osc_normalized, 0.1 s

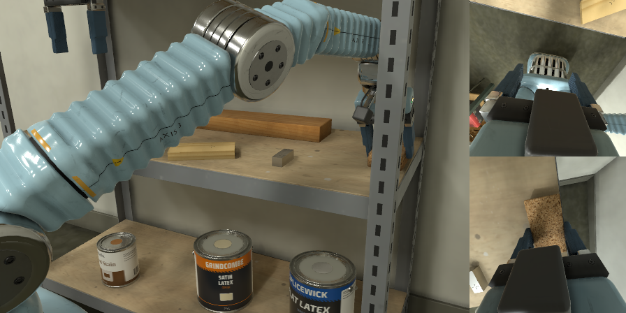R 720 -457 27, 34 -10 -93, -1 -99 10, 62. L 451 61 240, 0 0 -100, 0 -100 0, 94. Camera -122 -598 286, 82 48 -31, 49 -87 -3

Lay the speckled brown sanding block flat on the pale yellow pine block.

[-0.004, 0.012, 0.037, 0.000, -0.001, -0.007, -0.06, 0.000, 0.047, -0.001, 0.000, 0.000, 0.000, -1.00]
